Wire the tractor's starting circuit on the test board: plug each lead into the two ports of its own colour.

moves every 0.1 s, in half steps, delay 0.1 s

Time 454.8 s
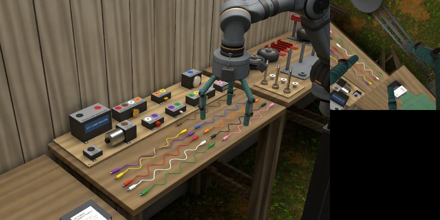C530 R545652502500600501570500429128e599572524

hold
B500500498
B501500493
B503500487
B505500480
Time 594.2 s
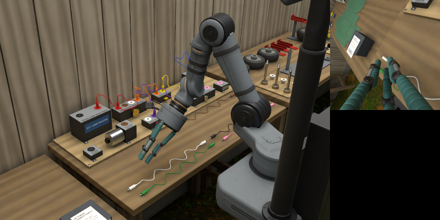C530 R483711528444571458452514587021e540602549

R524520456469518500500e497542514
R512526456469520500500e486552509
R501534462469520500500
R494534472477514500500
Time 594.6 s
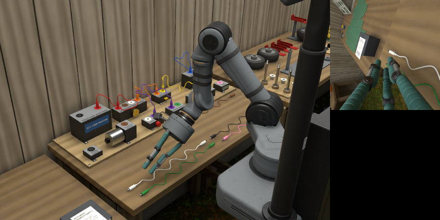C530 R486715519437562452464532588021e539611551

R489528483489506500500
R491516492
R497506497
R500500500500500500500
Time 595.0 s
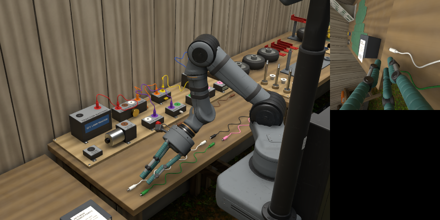C530 R485721515434556450470541586021e531621552

R500500500
hold
R493502501500498500500
R486506506500494500500e520506503
R475512512500488500500e513516510
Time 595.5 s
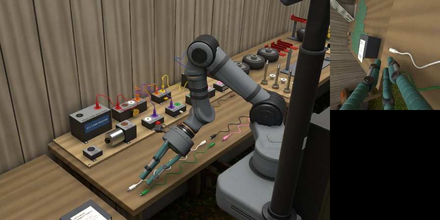C530 R484721515434556450469541586021e531621553

R468514516500486500500e489520520
R468520516500486500500e478520523
R473526510500488500500
R487522504
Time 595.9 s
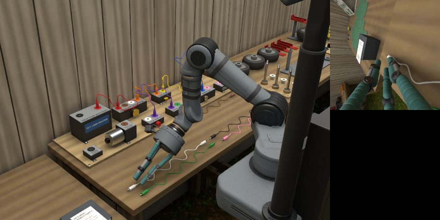C530 R478725518440556443461542582021e530625556

R497518500
R497512500
R499510499
R499506499
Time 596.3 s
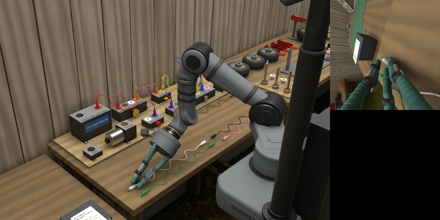C530 R476729518441556441459542581021e527629558

hold
hold
R499508499
R499510499501500499490
R499510499501500499490
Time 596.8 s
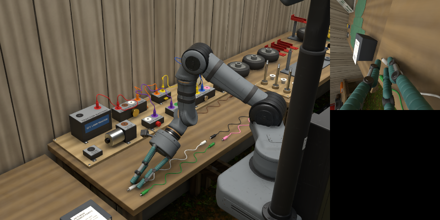C530 R476729518441555441459542581021e527630558

R499510499501500499490
hold
hold
R499510499
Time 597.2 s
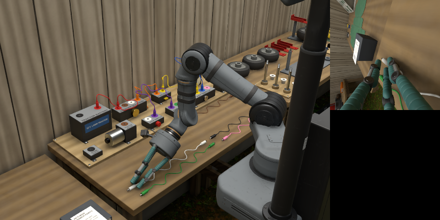C530 R476730518441555441459542581017e527630558

R497506500501500499486
hold
hold
hold
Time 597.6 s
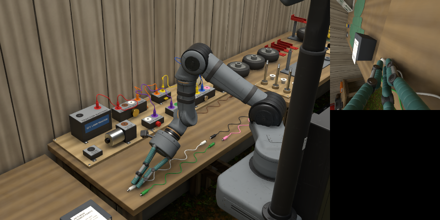C530 R476730518441556441459542581009e526630558

hold
hold
R499494499
R499480499501498501500
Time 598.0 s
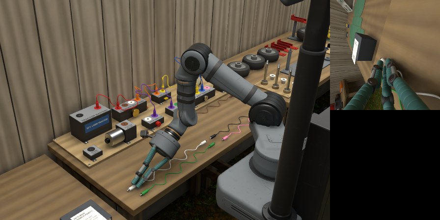C530 R476730518441556441459542581009e526630558

R499462501508494500500
R500450508517488500500
R500444531530478501500
R505446558538472501500
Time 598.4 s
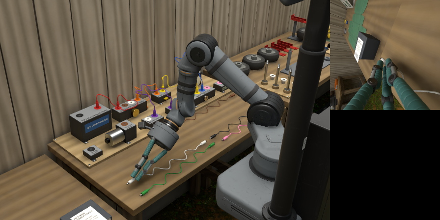C530 R476721519445561443453534582009e530621555

R506458582545470500500
R508474592547468501500
R507484593547468501500
R508486595548468500500
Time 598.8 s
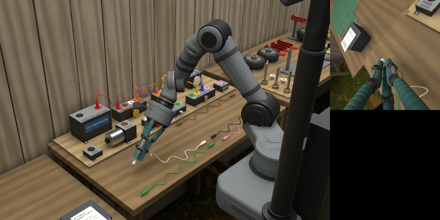C530 R477713537457578455434507575009e539608553

R511488592548468500500
R511488589550468501500
R512490588550468501500
R512490588549468498500
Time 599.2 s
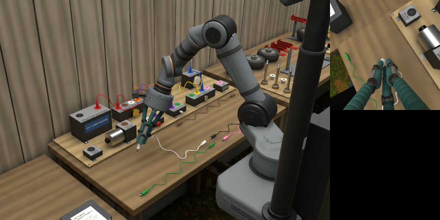C530 R479710557464590476418482555009e542604551

R512492585548468500500
R512492585548468500500
R515494585548468500500
R516494583548468500500
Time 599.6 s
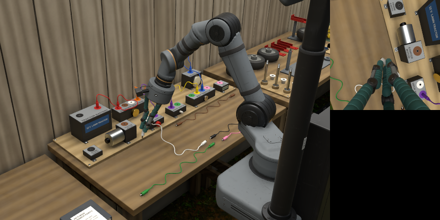C530 R482708575467594501409468525009e545602549

R518496585551468499500
R518498582548468500500
R516500566540474500500
R513500555533480498500
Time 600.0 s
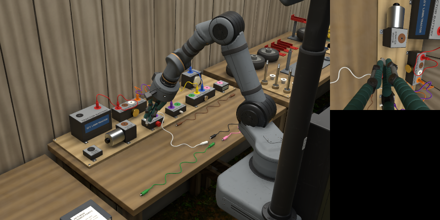C530 R486707593463589525407465490009e548600549

R510502549528482500500
R508502547524484498500
R508504549521486498500
R502506549516490498500
